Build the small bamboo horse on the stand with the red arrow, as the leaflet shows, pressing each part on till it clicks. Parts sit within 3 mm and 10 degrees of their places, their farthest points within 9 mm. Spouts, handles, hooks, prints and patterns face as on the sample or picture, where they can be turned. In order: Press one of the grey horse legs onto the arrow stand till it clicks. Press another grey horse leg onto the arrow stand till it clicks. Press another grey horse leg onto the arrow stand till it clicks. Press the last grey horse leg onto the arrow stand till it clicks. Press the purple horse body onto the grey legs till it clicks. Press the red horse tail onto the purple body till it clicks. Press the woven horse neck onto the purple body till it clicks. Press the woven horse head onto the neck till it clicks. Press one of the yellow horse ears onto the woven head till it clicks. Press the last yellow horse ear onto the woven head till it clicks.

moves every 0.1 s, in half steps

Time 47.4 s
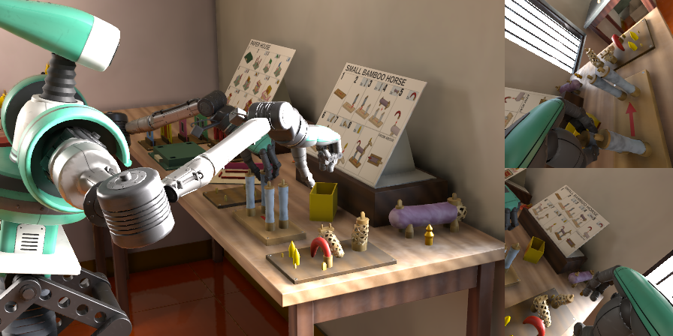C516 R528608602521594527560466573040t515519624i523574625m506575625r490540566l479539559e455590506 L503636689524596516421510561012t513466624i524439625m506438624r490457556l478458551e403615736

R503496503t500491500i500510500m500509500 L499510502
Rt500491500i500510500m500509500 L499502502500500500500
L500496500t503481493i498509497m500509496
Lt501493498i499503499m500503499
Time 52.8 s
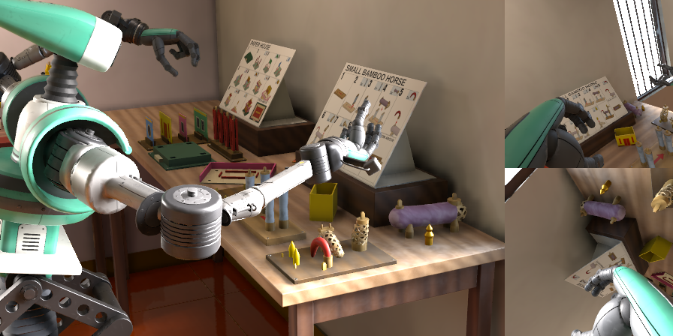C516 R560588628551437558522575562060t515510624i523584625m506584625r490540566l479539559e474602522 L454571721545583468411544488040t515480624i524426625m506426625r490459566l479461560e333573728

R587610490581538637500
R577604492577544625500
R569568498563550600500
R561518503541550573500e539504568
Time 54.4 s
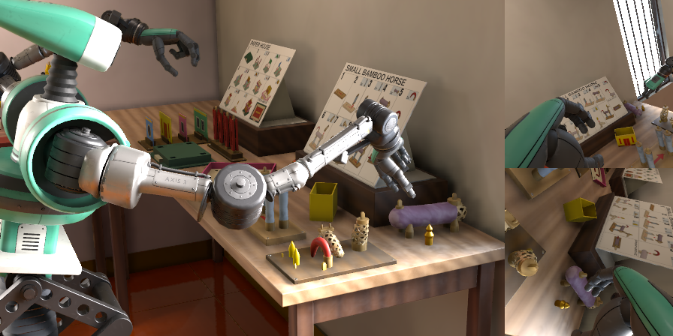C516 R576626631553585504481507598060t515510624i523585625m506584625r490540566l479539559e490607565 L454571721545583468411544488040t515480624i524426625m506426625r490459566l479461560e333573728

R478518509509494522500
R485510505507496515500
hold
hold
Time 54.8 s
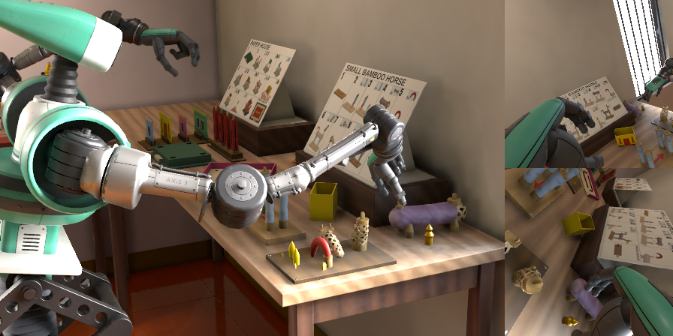C516 R572629632542590510478500597060t515510624i523585625m506584625r490540566l479539559e490607567 L454571721545583468411544488040t515480624i524426625m506426625r490459566l479461560e333573728

hold
hold
B501500500
B505502500
B512506500
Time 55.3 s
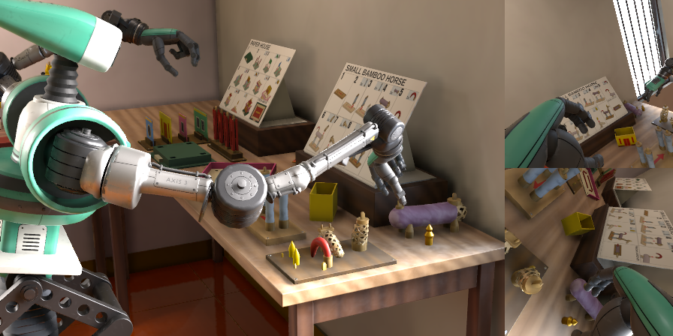C516 R573628633543590510478500597060t515510624i523584625m506584625r490540566l479539559e491607567 L454571721545583468411544488040t515480624i524426625m506426625r490459566l479461560e333573728

B521511500
B528514500
B534516501
B537518501
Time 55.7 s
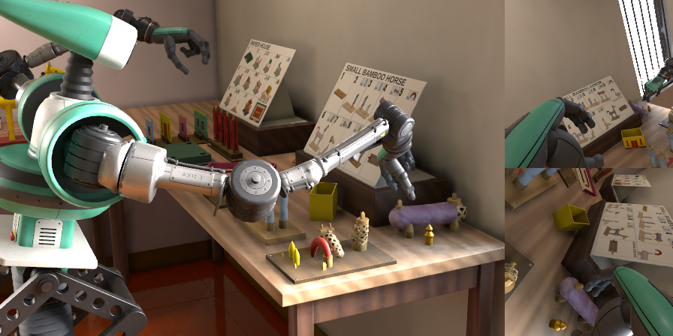C516 R580629641543590510478500597060t515510624i523584625m506584625r490540566l479539559e498607576 L462571730545583468411544488040t515480624i524426625m506426625r490459566l479461560e341573737

B539519501
B537518500
B535517500
B530515500
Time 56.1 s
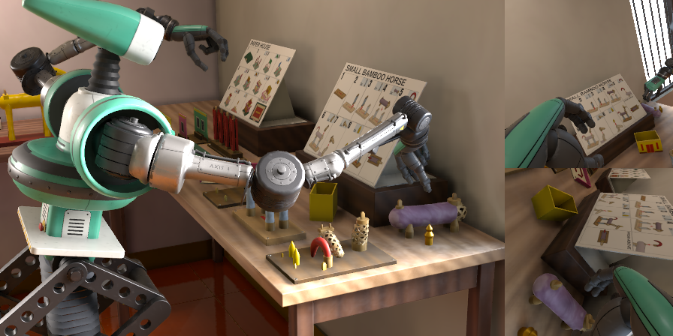C516 R592629654543590510477500597060t515510624i523585625m506584625r490540566l479539559e509607588 L473571742545583467411544488040t515480624i524426625m506426625r490459566l479461560e352573749

B525512501
B517508501
B509504500
hold
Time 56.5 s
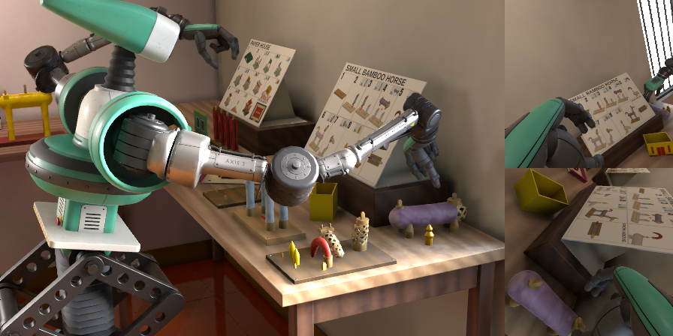C516 R597629661542590510477500597060t515510624i523585625m506584625r490540566l479539559e515607595 L479571749545583467411544488040t515480624i524426625m506426625r490459566l479461560e357573755

hold
hold
hold
hold
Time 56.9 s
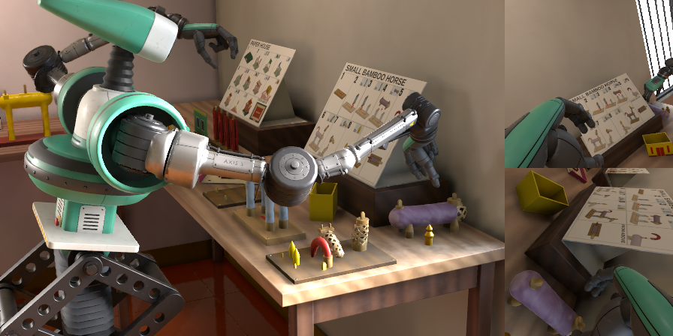C516 R597629660543590510477500597060t515510624i523584625m506584625r490540566l479539559e515607595 L478571748545583468411544488040t515480624i524426625m506426625r490459566l479461560e357573755

hold
hold
R500506500
R500518500
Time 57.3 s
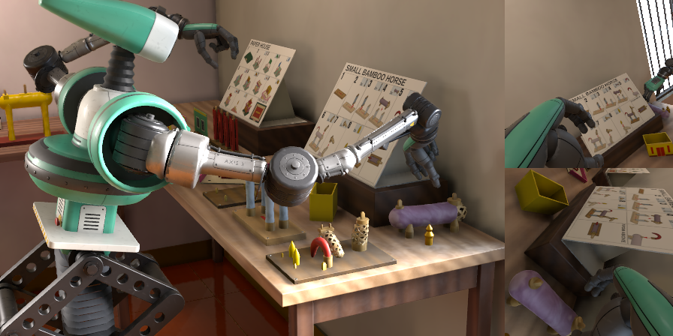C516 R597629660543590510477500597060t515510624i523584625m506584625r490540566l479539559e515607595 L478571748545583468411544488040t515480624i524426625m506426625r490459566l479461560e357573755

R502536501
R504546501501500498500
R504556501
R500560500
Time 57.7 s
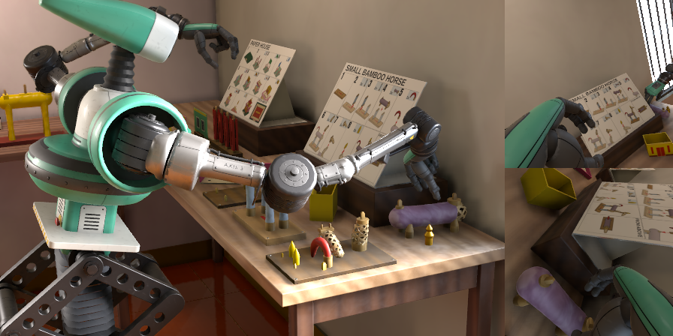C516 R598638661543590510477500597060t515510624i523585625m506584625r490540566l479539559e514611595 L479571748545583468411544488040t515480624i524426625m506426625r490459566l479461560e357573755

R500558500
R500554500t500503500i500497500m500497500
R500542500t500506500i500498500m500498500
R500526500t500514499i500494500m500495499r500501498l500500498
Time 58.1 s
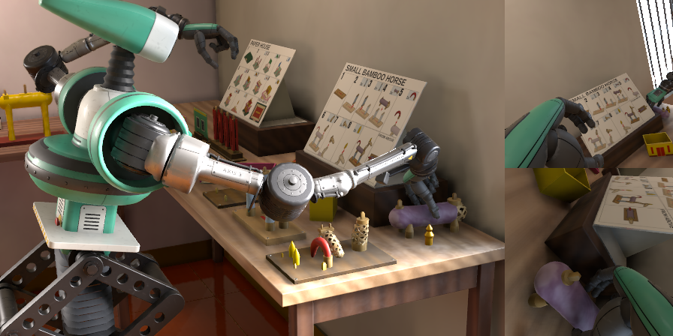C516 R598648661543590510477500597056t515512624i523583625m506582625r490540566l479539559e513616595 L479571748545583468411544488040t515480624i524426625m506426625r490459566l479461560e357573755

R498512499t500502500i500498500m500499500r500501500l500500501
Rt500497500l500500501
Rt500494501r500500501
Rt500501500i500497500m500498500
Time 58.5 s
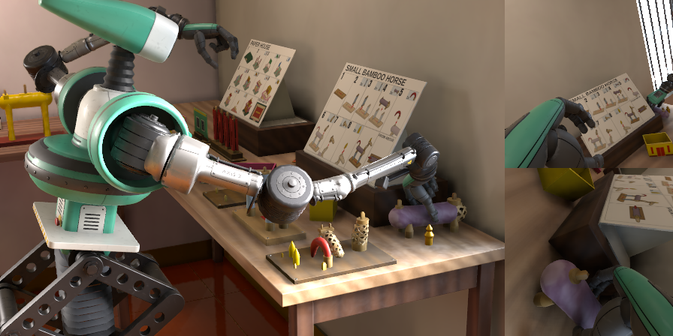C516 R598650661543590510477500597052t515514624i523580625m506581625r490541566l479539560e512616595 L479571748545583468411544488040t515480624i524426625m506426625r490459566l479461560e357573755

Rt500505500i500495500m500496500
R500498500m500496500
Rt500504500i500499500m500496500
Rt500499500i500501500m500499500
Rt501509499i500496500m500497500r500500499l500500499
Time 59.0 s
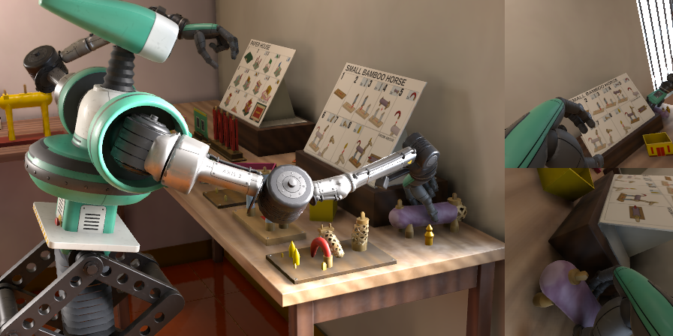C516 R598650661543590510477500597046t515516624i523578625m506577625r490541566l479539560e512616595 L479571748545583468411544488040t515480624i524426625m506426625r490459566l479461560e357573755

Rt501519497i499491499m500492498r500500497l500500497
Rt502526494i499487498m500488497l501500497
R500498500r500500497
R500488500t502525493i499485497m500486496r500500497l501501498
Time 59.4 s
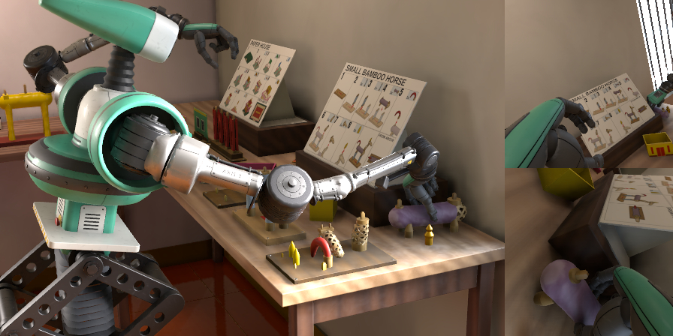C516 R598650661543590510477500597041t515520624i524576625m506576625r490540563l479539557e512616595 L479571748545583468411544488040t515480624i524426625m506426625r490459566l479461560e357573755

R500474500t502524494l500500498
R500446500r500500497l500500498
R496422499t502525494r500500497l500500498
R487400500500506500500
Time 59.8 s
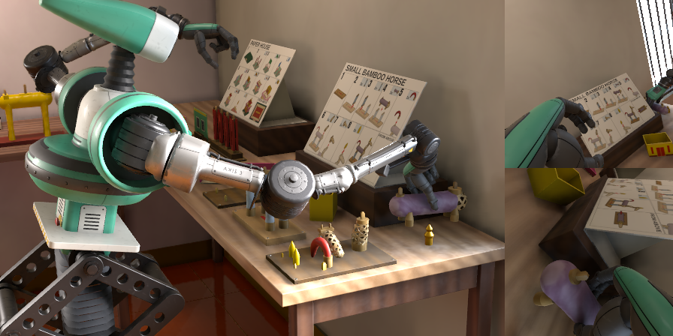C516 R598641661543589510477500597041t515520624i524575625m507575625r490540560l479540554e514613595 L479571748545583468411544488040t515480624i524426625m506426625r490459566l479461560e357573755

R472394500500512500500m499488497r500501497l500501498
R450398503500520500500e499490457
R429410501500528500500
R411434503500536500500i499487498r499501499l500501499
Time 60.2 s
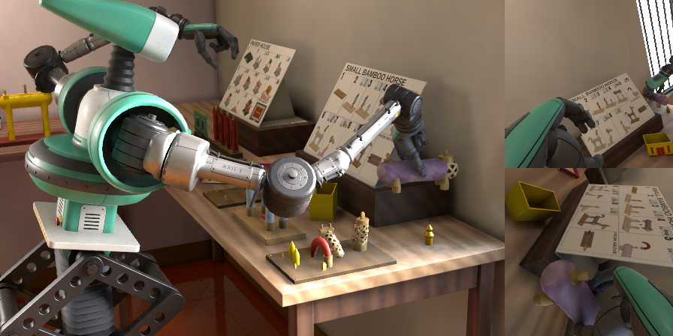C516 R589621661545589505490500599041t515520624i524575625m506575625r490541557l479540552e514611587 L479571748545583468411544488040t515480624i524426625m506426625r490459566l479461560e357573755

R402456504502540501500
R398476505502540501500
R398484505501540503500r500501499
R397490507499542502500
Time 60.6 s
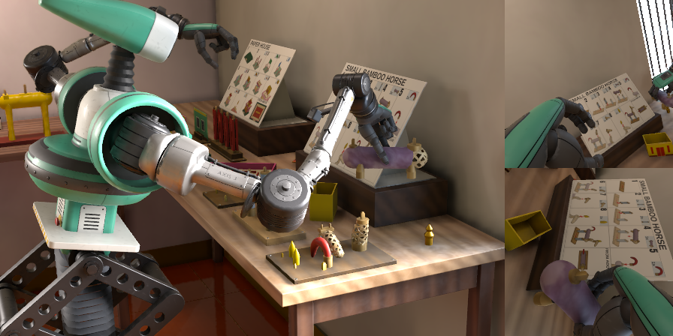C516 R569615661544589493517499599041t515520624i524575625m506575625r490542556l478541551e510614578 L479571748545583468411544488040t515480624i524426625m506426625r490459566l479461560e357573755

R399492507499542502500
R399494507500542500500
R398494505499542502500
R398494505499542502500
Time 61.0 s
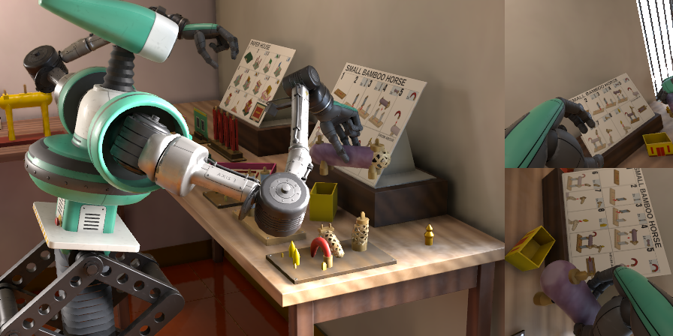C516 R548614662540590481544499590041t515519624i524575625m506575625r490543556l478541551e510616579 L479571748545583468411544488040t515480624i524426625m506426625r490459566l479461560e357573755

R397492507499540502500e514484537
R399492507500540500500e521460536
R399490507499540502500e528430534
R404492511499540502500e532382529
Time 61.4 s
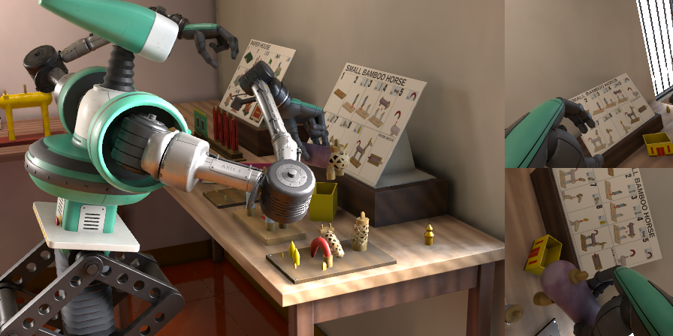C516 R528613662533590471567499574041t515519624i524575625m506575625r490543556l478541551e514609585 L479571748545583468411544488040t515480624i524426625m506426625r490459566l479461560e357573755

R410492513499538502500e526342529
R420494526499540502500e512328549
R427496541501540503500e492342578
R439498556499540502500e480374599
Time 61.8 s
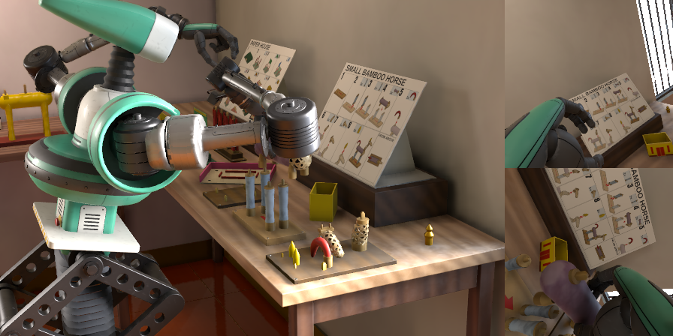C516 R511612667524590463584500554041t515519624i524575625m506575625r490543556l478541551e516578595 L479571748545583468411544488040t515480624i524426625m506426625r490459566l479461560e357573755

R450502560500536500500e473412601
R468512546500524500500e477448573
R485518522e487476534
R497516503501502503500e497492508
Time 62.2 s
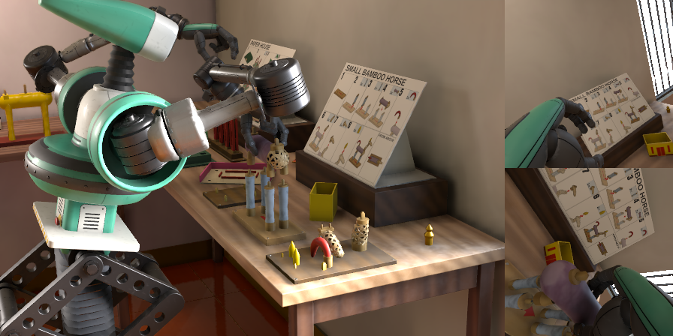C516 R504614675517590459592500538042t515519624i524575625m506575625r490543556l478541551e512566610 L478571749545583468411544488040t515480624i524426625m506426625r490459566l479461560e357573755

R501508498
hold
hold
hold
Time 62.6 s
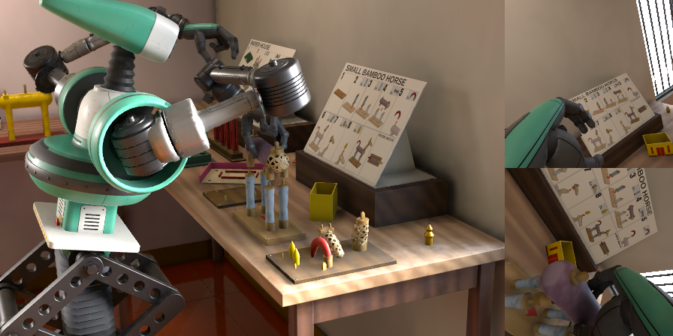C516 R504616675516590459592501538042t515519624i524576626m506576625r490543556l478541551e512566609 L479571748545583468411544488040t515480624i524426625m506426625r490459566l479461560e357573755

R498500499
R498500499497500501500e495488502
R497500501497500503500e492482504
R497500501496500505500e490478503
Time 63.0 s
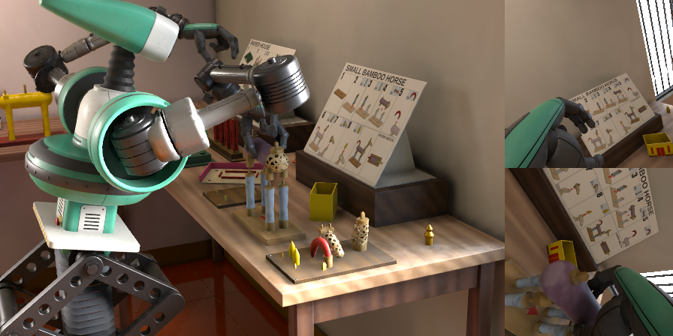C516 R504616675516590458592502538042t515519625i524576626m506576625r490543556l478541551e511564610 L479571748545583468411544488040t515480624i524426625m506426625r490459566l479461560e357573755

hold
hold
R500502500
R500506500e496490500
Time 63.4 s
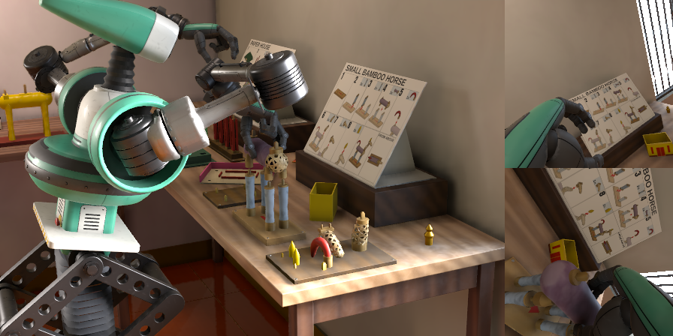C516 R503616675514589457592504538042t515519625i524576626m506576625r490543556l478541551e511562610 L479571748545583468411544488040t515480624i524426625m506426625r490459566l479461560e357573755

R498512499e492486504
R498512499e492480499
R498512499e493486502
R500508500e493486502
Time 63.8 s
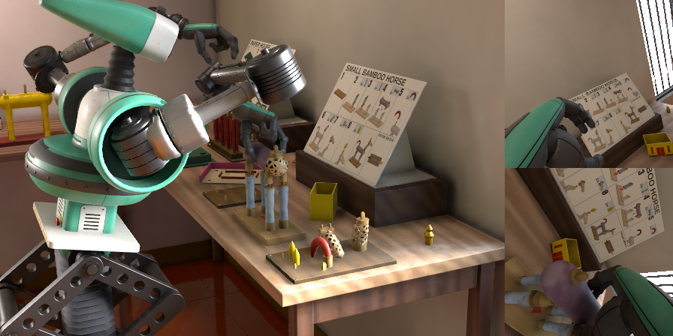C516 R503618675514589457592504538042t515519625i524576626m506576625r490543556l478541551e509559610 L479571748545583468411544488040t515480624i524426625m506426625r490459566l479461560e357573755

R500506500e494492504
hold
hold
hold
hold
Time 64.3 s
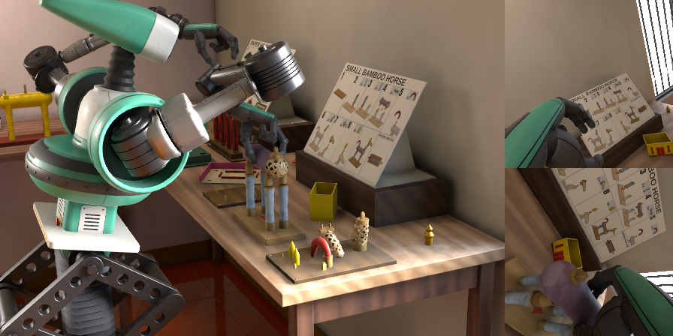C516 R503619675514589457592504538042t515519625i524576626m506576625r490543556l478541551e509558610 L479571748545583468411544488040t515480624i524426625m506426625r490459566l479461560e357574755

hold
R500504500t502531491i498484497m500486496
R500510500t502532490i498483496e496490500
R501514498e494486500
